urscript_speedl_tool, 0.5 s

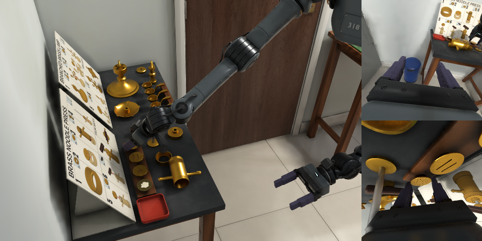R -204 915 965, -56 77 30, -47 0 -88, 50. L 306 887 693, -91 26 -32, -33 0 95, 80. Base. Camera 1750, -1 64 76, 100 2 0

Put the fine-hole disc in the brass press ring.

speedl(in_tool([0.062, -0.003, -0.106, -0.09, -0.01, -0.08]), a=5) # right
rq_move(133) # right
speedl(in_tool([0.000, 0.000, 0.000, 0.00, 0.00, 0.00]), a=5) # left
rq_move(38) # left
set_base([0.000, 0.000, 0.000])
